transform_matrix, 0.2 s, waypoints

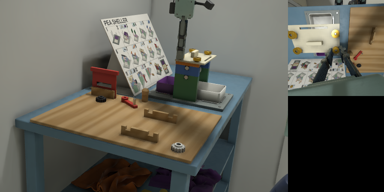R 472 -170 1040, 0 -1 -100, -23 97 -1, 25. Base. Camera 116 995 1262, 36 -88 -31, -91 -40 6
matrix: -0.973 -0.232 0.004 0.472 -0.232 0.973 -0.008 -0.170 -0.003 -0.009 -1.000 1.040; gripper: 0.025
base: 0.000 0.000 0.000

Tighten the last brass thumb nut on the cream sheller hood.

matrix: -0.979 -0.202 0.005 0.472 -0.202 0.979 -0.008 -0.170 -0.003 -0.009 -1.000 1.040; gripper: 0.000
